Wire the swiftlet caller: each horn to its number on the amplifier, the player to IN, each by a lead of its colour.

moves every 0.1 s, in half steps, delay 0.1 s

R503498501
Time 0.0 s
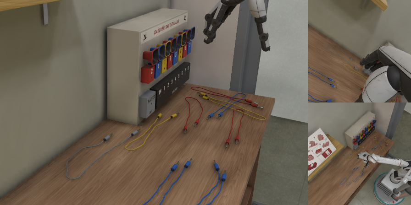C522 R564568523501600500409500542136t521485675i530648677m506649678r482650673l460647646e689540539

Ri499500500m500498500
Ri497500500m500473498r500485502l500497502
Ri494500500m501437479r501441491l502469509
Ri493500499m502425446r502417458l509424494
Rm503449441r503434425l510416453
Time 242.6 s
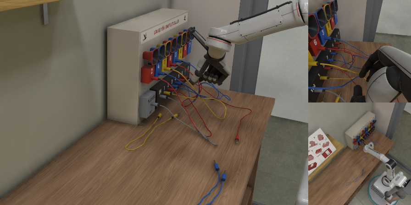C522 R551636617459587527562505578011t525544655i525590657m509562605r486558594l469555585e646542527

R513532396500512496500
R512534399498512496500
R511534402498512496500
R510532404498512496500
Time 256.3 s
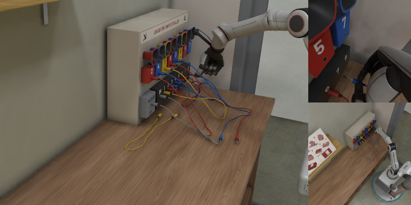C522 R561658712458591498535518592000t525551654i526579656m509565588r485561579l469559572e639565601

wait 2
R493500503499498498500
R485502510
R478502510
R481498507
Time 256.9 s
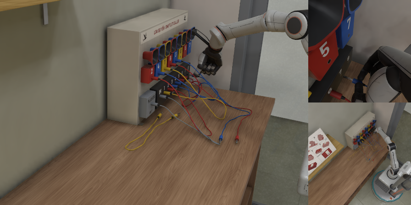C522 R558659714459591497534518592000t525551654i526579656m509565588r485561579l469559572e637568603

R488496503502500499500
hold
Rt501506498i501494497m500499501
hold
R502496499501500502500t501507497i502493496
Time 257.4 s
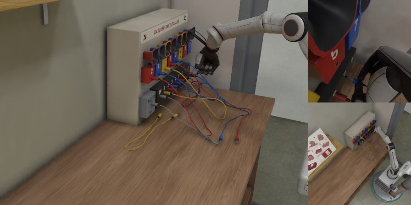C522 R557659715460591498534517592000t525551655i526579656m509564589r485561579l469559572e636569603

R498496501502498504500t501511495i502489494r500500501
R495496503502498504500
R493496503503498505500t501511496r500501500
R493496503503498505500r500500499
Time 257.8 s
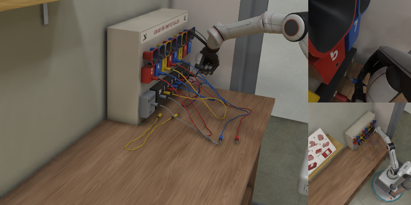C522 R555659715458591498533517593000t525552655i526579657m509564589r485561580l469559572e636570604

R494496501501498506500
R491496500t502511495i502488493
R489496501501500502500t502514493i503485491
R487496502t503516492i504483490
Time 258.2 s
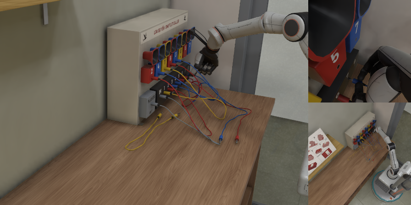C522 R554659716455589498531518593000t524552655i526579657m509564589r486561579l469559572e636570604

R488498499t503518491i504481489
R488496499t504521489i505479487
Rt504523488i505477485
hold
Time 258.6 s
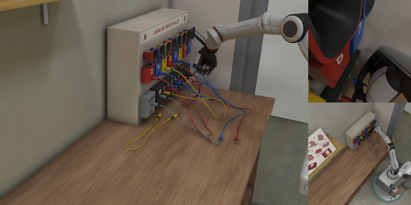C522 R552659717455589499532518593000t524552655i526579657m509564589r486561579l469559572e635571605

R495496498
hold
R493496499
R491496500501500502500
R489496501502500504500
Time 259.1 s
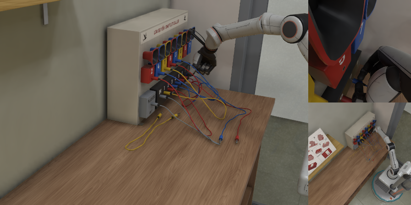C522 R552659717454589499532518593000t524552655i526579657m509564589r486561579l469559572e635571605

R487496502503500505500
R485496501503500505500
R485496501503500505500
R486496502
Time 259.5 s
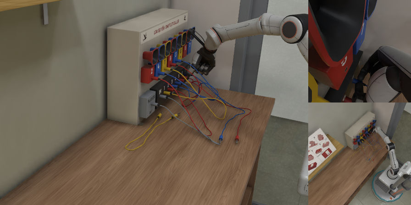C522 R550659717451587500532518593000t524552655i526579657m509564589r486561579l469559572e635571605

hold
R487494502503498501500
hold
hold
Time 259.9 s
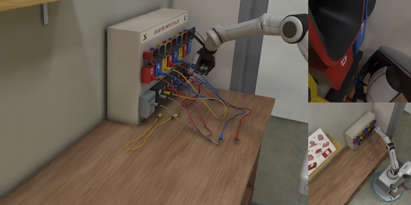C522 R550659717451587501532518593000t523553655i526579657m509564589r486561579l469559572e635571605

R497496499501500502500t504517491i504483490
R504496498t501506497i501494497
R507492497500500500500t500499500i500501500
R507484497t500498500
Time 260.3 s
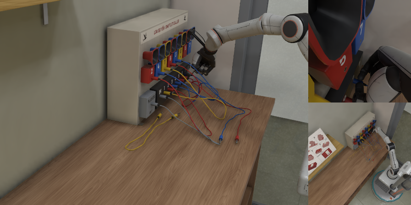C522 R550658717450587501532518593000t523552655i526580658m509564589r486561579l469559572e635570604

R509468491t500498500i500502500
R509450482502500499500t500497500i500502500
R506430466t500494500i499506499m500499505r500498503l501498503
R503418450502500499500t501493500i499508499m500498510r500499505l500498505
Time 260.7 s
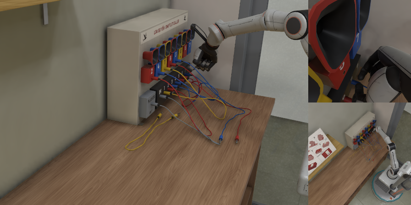C522 R552648714450587502532517593004t523548655i525584657m509563591r486560580l469558573e638565600

R499418436502502499500m500498510r501496507l501496506
R492426424501502497500t501498500m499500508r500498508l501499507
R485438414501500497500m499500506r500500505
R482448407501500497500m500500503r499501505l501501504
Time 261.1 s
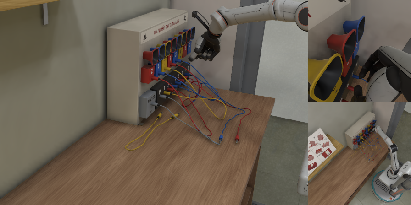C522 R550632698451587504534514593011t524543655i525590657m509561603r486558590l469556581e643555587

R479458404501502497500m500500503r500500503
R475462401l500500502
R474470399501500497500r500499502l500499502
R471476398
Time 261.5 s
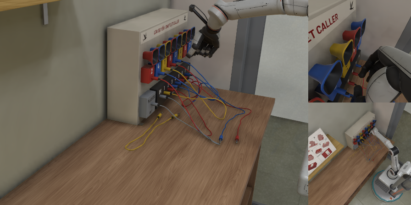C522 R545624677452587507535512593011t524543655i525590657m509561605r486557593l469556584e647548575

R470484399502500499500
R469488397
R469494397499500498500
R466498397499502498500
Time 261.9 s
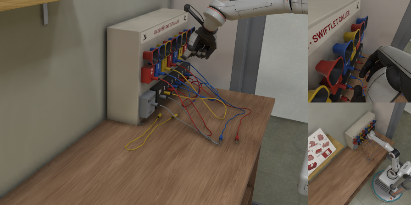C522 R539621656453588509536510593011t524543655i525590657m509561605r486557594l469555585e649546566

R464502397
R464506397499500498500
R464508402501500497500
R462514403
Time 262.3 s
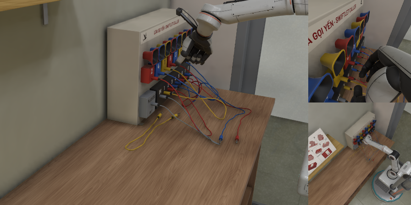C522 R531622634454588512538508592011t524543655i525590657m509561605r486557594l469555585e648545560

R462518401500500500500
R462520403500500500500
R462524403502500499500
R461526404
